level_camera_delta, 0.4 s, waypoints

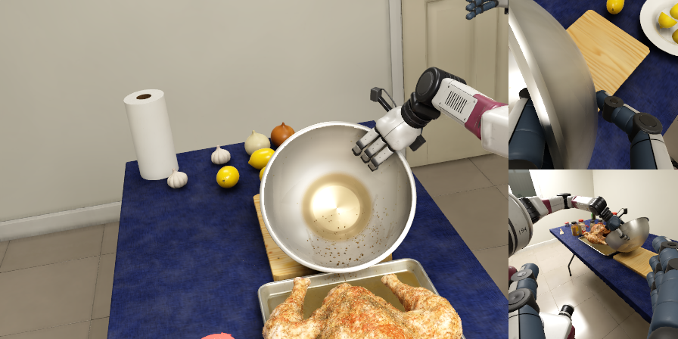R 545 478 1662, -44 7 -89, -90 0 44, 126, tips 0 -75 145, 23 74 147, 0 74 147, -23 74 147. L 163 659 1298, -53 73 43, 69 9 71, 0, tips 0 9 144, 23 -15 147, 0 -6 147, -23 -3 143. Camera 858, -6 45 89, 99 13 0

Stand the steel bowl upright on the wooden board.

R501500500 L503523542464499502500t500481489i500517493m500510496r500504498
